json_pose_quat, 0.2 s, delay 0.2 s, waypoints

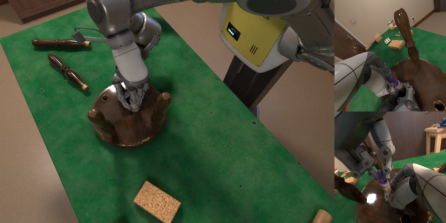R 574 3 43, 14 76 -63, 99 -17 1, 3, tips 17 40 132, 18 69 135, 7 48 68, -11 46 60. L 577 8 107, 0 0 -100, -4 -100 -1, 4, tips 16 -36 134, 21 -64 136, 7 -48 67, -11 -46 60. Camera 698 327 640, -29 -37 -88, -83 56 4
{"right": {"position": [0.574, 0.003, 0.043], "rotation": [0.272, -0.689, -0.584, -0.332], "gripper": 0.003, "thumb": [0.017, 0.040, 0.132], "index": [0.018, 0.069, 0.135], "middle": [0.007, 0.048, 0.068], "ring": [-0.011, 0.046, 0.060]}, "left": {"position": [0.577, 0.008, 0.107], "rotation": [0.002, -1.000, 0.018, 0.000], "gripper": 0.004, "thumb": [0.016, -0.036, 0.134], "index": [0.021, -0.064, 0.136], "middle": [0.007, -0.048, 0.067], "ring": [-0.011, -0.046, 0.060]}}

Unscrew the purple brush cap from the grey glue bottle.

{"right": {"position": [0.575, 0.003, 0.033], "rotation": [0.273, -0.695, -0.582, -0.323], "gripper": 0.000, "thumb": [0.021, 0.078, 0.111], "index": [0.026, 0.023, 0.109], "middle": [0.007, 0.049, 0.068], "ring": [-0.011, 0.045, 0.062]}, "left": {"position": [0.579, 0.008, 0.106], "rotation": [-0.002, -0.908, 0.419, 0.001], "gripper": 0.013, "thumb": [0.015, -0.031, 0.134], "index": [0.018, -0.071, 0.135], "middle": [0.007, -0.046, 0.076], "ring": [-0.011, -0.043, 0.068]}}
